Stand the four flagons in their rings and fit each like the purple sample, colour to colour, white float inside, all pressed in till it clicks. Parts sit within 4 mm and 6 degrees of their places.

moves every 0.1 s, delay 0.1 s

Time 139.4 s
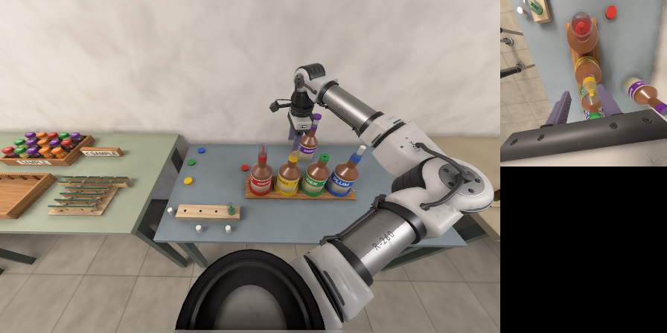C548 R536602369500600501494499600049e576559289 E500548

R457503472499501501503e501502499
R458514473
R460522475500500500500
R461529477
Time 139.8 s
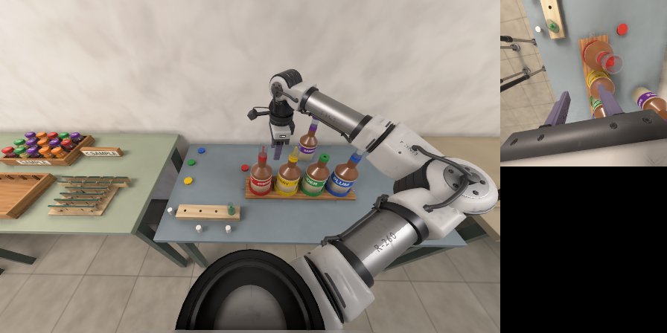C548 R518604357500600500495500600052e577558289 E500548

R463533480
R465536482
R466537482
R466537482
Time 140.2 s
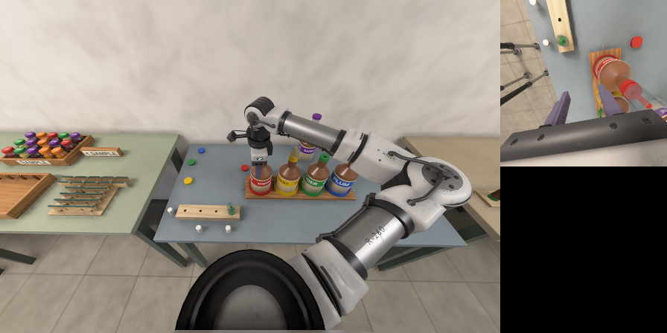C548 R503619349500600501495499600052e575562293 E500548

R466536483
R465536484
R464536484
R467537485
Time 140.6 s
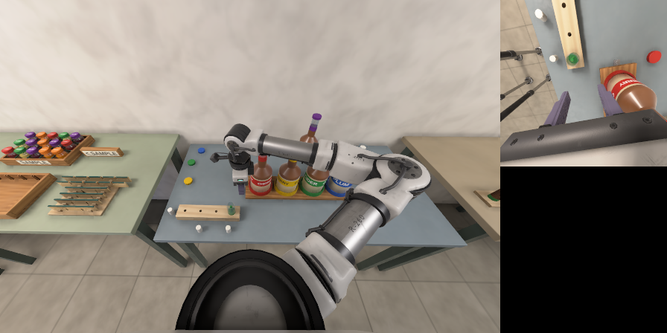C548 R488634341500600500495500600052e571569301 E500548

R471538487
R481534492
R491527496
R497515498
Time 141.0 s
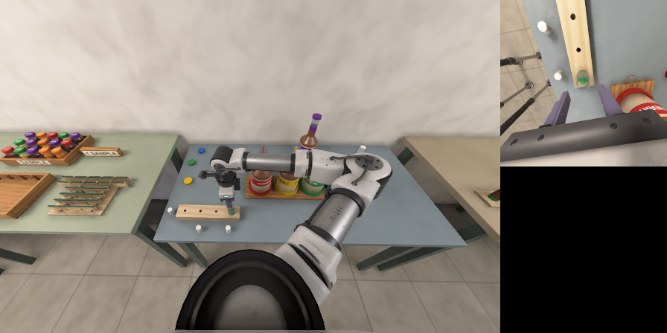C548 R478649337500600500495500600052e564576310 E500548

hold
hold
hold
R501510500e501509499
R501520500
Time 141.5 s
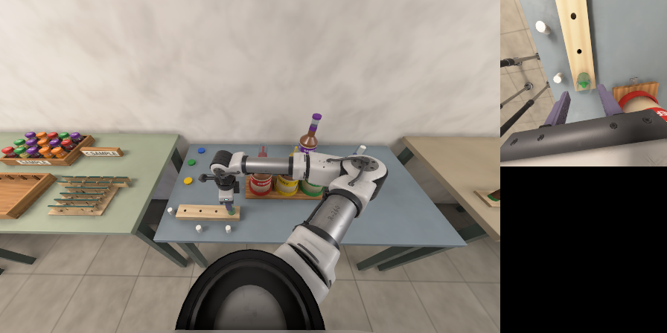C548 R477652336500600500495500600052e563578311 E500548

R501524500
R500521501
R500516500
R500511499
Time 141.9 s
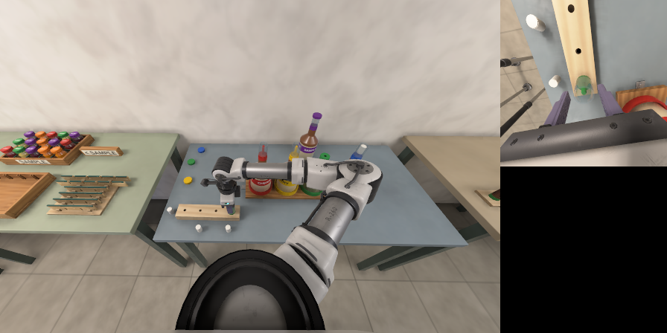C548 R477660337500600500495500600052e563582311 E500548

R500506500
hold
hold
R500499500500500500474
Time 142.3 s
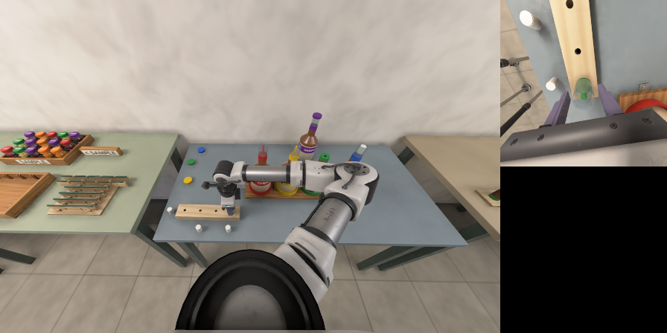C548 R477663336500600500495500600052e563584311 E500548

R500500500
hold
hold
hold
hold
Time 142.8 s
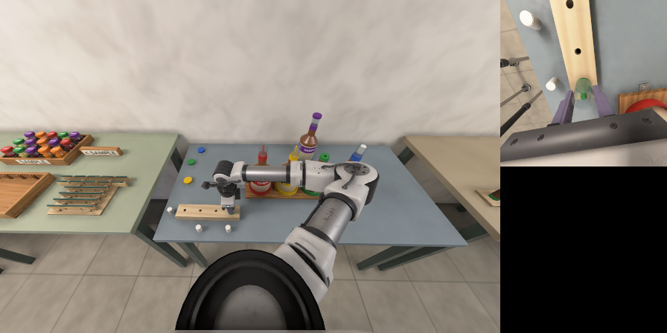C548 R477663336500600500495500600035e562584311 E500548

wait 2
R500487500
R500473500
R501465500
R504465502
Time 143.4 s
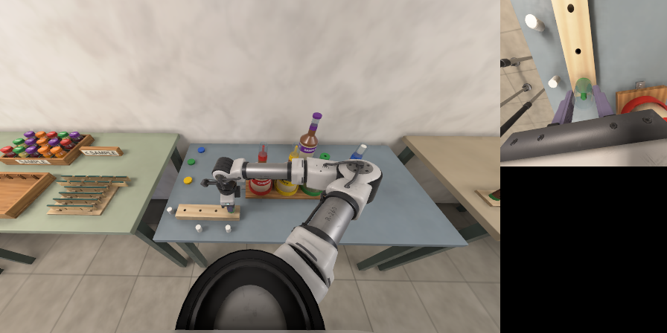C548 R477657336500600501495499600035e563581311 E500548

R516472506
R530479510
R540481513e525491470
R546478515e523491468
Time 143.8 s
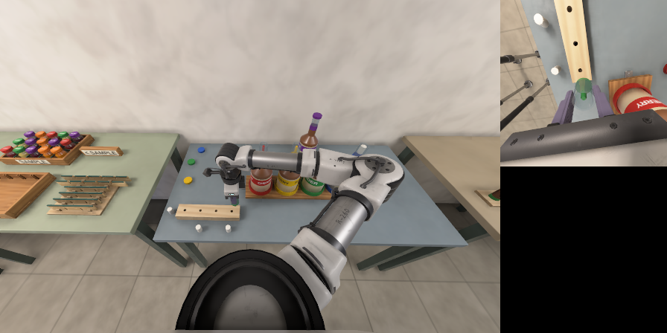C548 R484645339500600500495500600035e568573305 E500548

R547475515
R547473514
R546470514
R544468513
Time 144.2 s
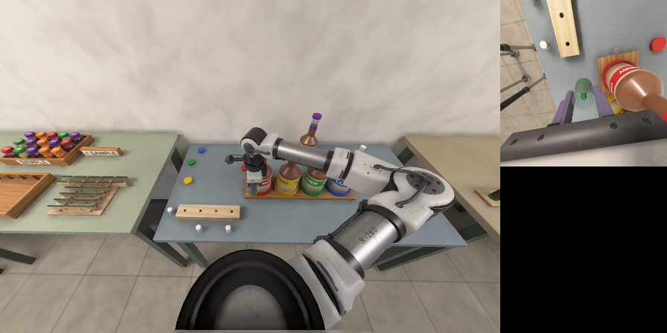C548 R504635345500600500495499600035e577569291 E500548

R542466512
R540464512
R539462512
R538462512
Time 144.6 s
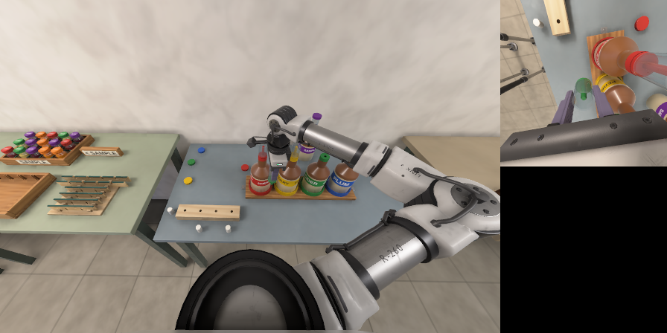C548 R522620350500600500495500600035e581563281 E500548

R539463513
R540465515
R543471518
R546478520500500500500
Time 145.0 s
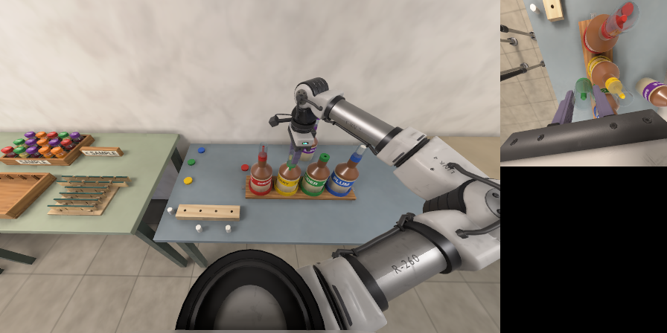C548 R538604356500600500495500600035e582557277 E500548

R548488522
R549497524
R549505524
R547510523
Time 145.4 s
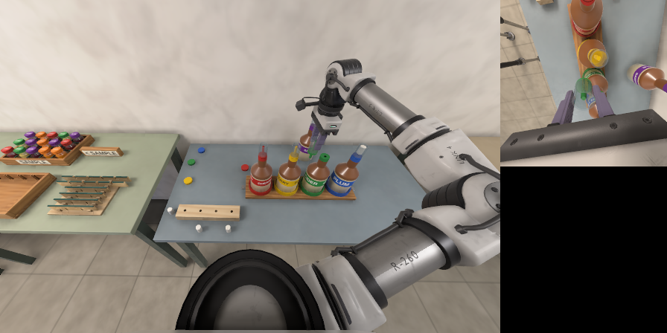C548 R558598366499600500495500600035e581556279 E500548

R538512519500500499500
R527512513
R514508507
hold
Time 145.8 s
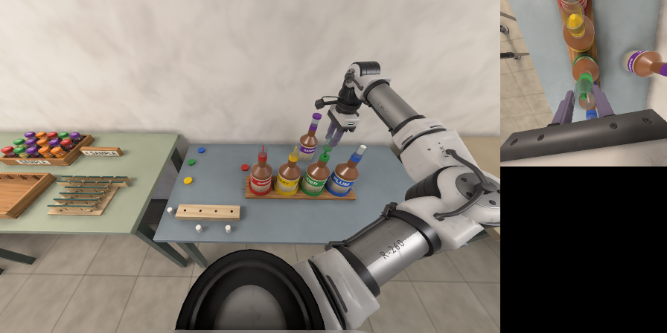C548 R575602373499600500495500600035e579559284 E500548

hold
hold
R500504500
R499508500
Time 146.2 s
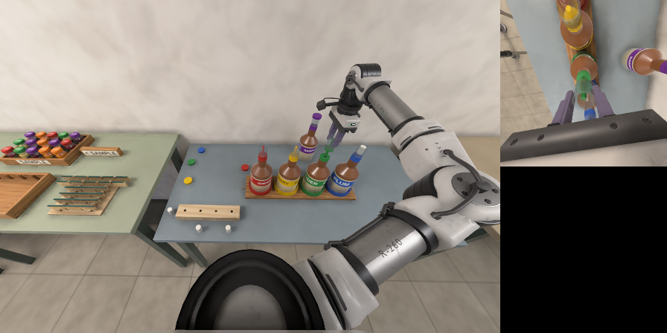C548 R576603374500600500495500600035e579559284 E500548

R499513500
R500515500
R500517500
R500516500
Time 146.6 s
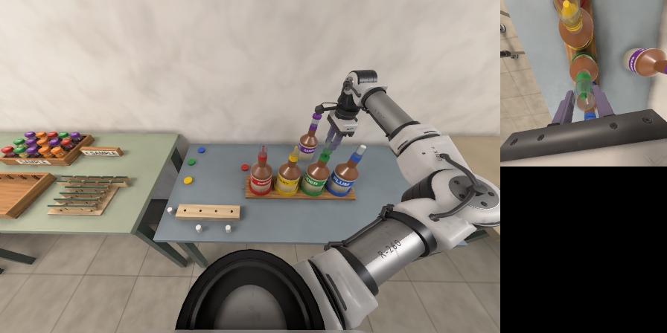C548 R576608374500600500495500600035e580562284 E500548

R500516500
R500515500
R500517500
R500522500
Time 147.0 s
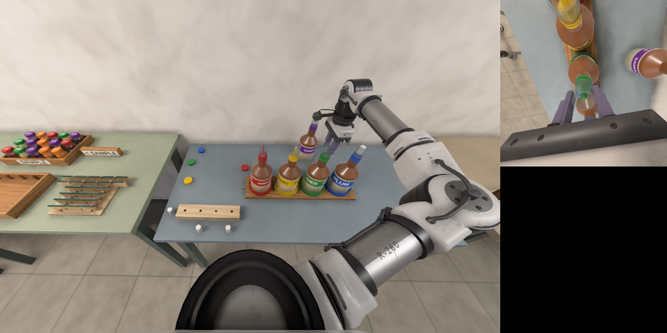C548 R576613375500600501495499600035e580564284 E500548

R500523500
hold
hold
hold
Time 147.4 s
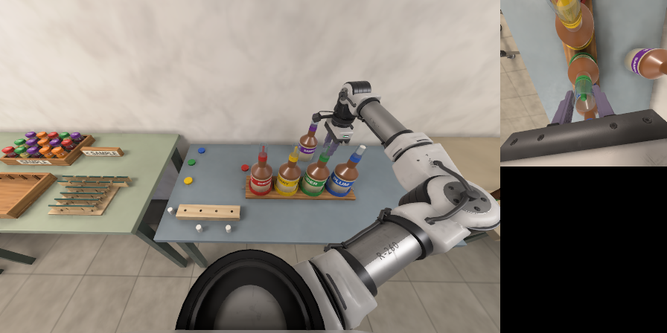C548 R576614375500600501494499600035e581565284 E500548

R500510500
R500501500499500501515
R500500500
R500499500
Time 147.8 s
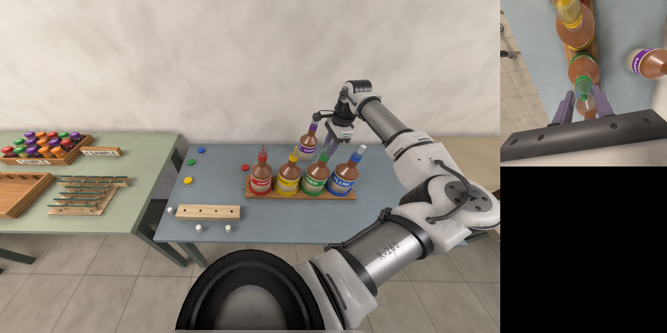C548 R576613374500600500494500600035e580564283 E500548

hold
hold
hold
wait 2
R500488500
